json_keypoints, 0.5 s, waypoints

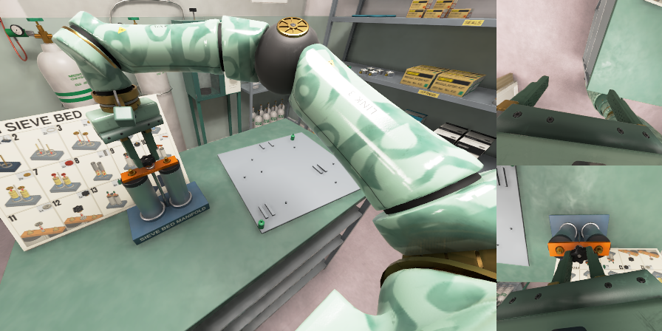R 561 -38 208, 0 0 -100, -22 98 0, 27. L 409 407 232, 0 0 -100, 0 -100 0, 110. Base. Head -34 40. Camera 162 -47 460, 63 -43 -65, -56 -83 0
{"right": {"points": [561.4, -37.7, 327.8, 566.3, -60.5, 207.7, 556.0, -14.7, 207.8]}, "left": {"points": [409.5, 407.0, 352.1, 409.4, 341.9, 232.1, 409.3, 471.9, 232.0]}, "base": [0.0, 0.0, 0.000], "head": [-0.598, 0.701]}

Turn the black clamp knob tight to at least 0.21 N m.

{"right": {"points": [561.7, -39.5, 328.0, 554.6, -46.5, 207.9, 568.5, -32.1, 208.0]}, "left": {"points": [408.8, 405.9, 352.8, 408.7, 341.0, 232.8, 408.7, 471.0, 232.9]}, "base": [0.2, 0.5, 0.000], "head": [-0.596, 0.701]}
